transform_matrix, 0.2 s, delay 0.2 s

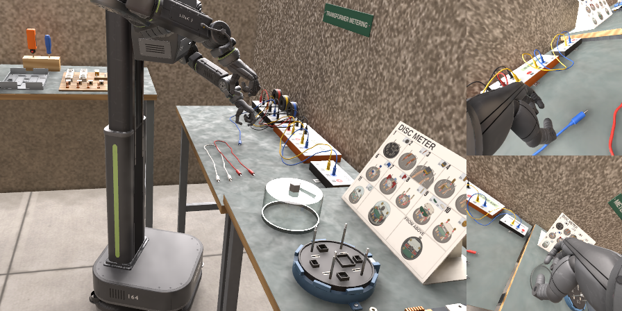R 396 -342 352, 0 0 -100, 98 17 0, 12, tips 14 22 91, 14 57 92, 5 37 62, -8 34 55, -18 33 50. L 351 200 63, 1 -37 -93, -100 2 -1, 12, tips 14 -22 90, 14 -57 91, 5 -37 62, -8 -33 55, -18 -33 50. Base. Camera 539 -1632 731, -11 91 -40, 98 16 8
right matrix: -0.174 0.985 0.004 0.396 0.985 0.174 0.001 -0.342 0.000 0.004 -1.000 0.352; gripper: 0.012; thumb: 0.014 0.022 0.091; index: 0.014 0.057 0.092; middle: 0.005 0.037 0.062; ring: -0.008 0.034 0.055; little: -0.018 0.033 0.050
left matrix: -0.025 -1.000 0.006 0.351 -0.930 0.021 -0.368 0.200 0.368 -0.015 -0.930 0.063; gripper: 0.012; thumb: 0.014 -0.022 0.090; index: 0.014 -0.057 0.091; middle: 0.005 -0.037 0.062; ring: -0.008 -0.033 0.055; little: -0.018 -0.033 0.050
base: 0.000 0.000 0.000

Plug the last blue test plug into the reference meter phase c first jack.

right matrix: -0.174 0.985 0.004 0.396 0.985 0.174 0.001 -0.343 0.000 0.004 -1.000 0.352; thumb: 0.014 0.021 0.091; index: 0.015 0.057 0.092; ring: -0.008 0.033 0.055
left matrix: 0.097 -0.993 0.060 0.341 -0.845 -0.115 -0.523 0.168 0.526 0.000 -0.850 0.037; thumb: 0.014 -0.022 0.091; index: 0.014 -0.056 0.091; middle: 0.005 -0.037 0.063; ring: -0.008 -0.034 0.054; little: -0.018 -0.033 0.049
